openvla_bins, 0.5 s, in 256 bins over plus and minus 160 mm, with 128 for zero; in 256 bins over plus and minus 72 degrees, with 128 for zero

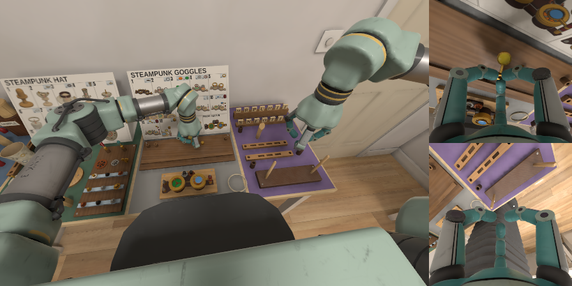R 242 -6 449, 0 61 79, 50 68 -53, 17, tips 0 -17 132, 14 8 133, -14 9 133. L -98 -1 692, 0 61 79, 50 -69 53, 7, tips 0 11 131, 11 -6 132, -10 -5 132. Base. Head -8 52. Camera 1386, 0 -61 -79

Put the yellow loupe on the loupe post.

128 128 128 128 128 128 31 128 128 128 128 128 128 128 128 128 152 144 61 128 101 93 0 128 128 128 128 128 128 128 128 128 128 128 128 128 128
